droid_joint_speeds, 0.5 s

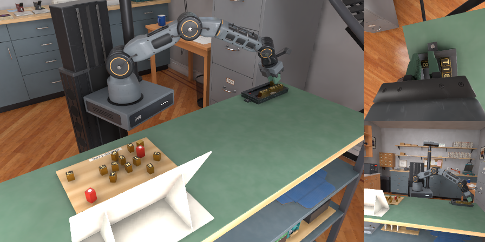R joints -42 58 56 22 43 135, 541 494 908, 14 48 -87, 96 -29 0, 19. Torso joints 469. Base. Camera 975 -764 1442, -53 67 -51, 79 61 -2

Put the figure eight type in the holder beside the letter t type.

[0.00, 0.00, 0.00, 0.01, 0.00, -0.01, 0.64, 0.000, 0.000, 0.000, 0.000]
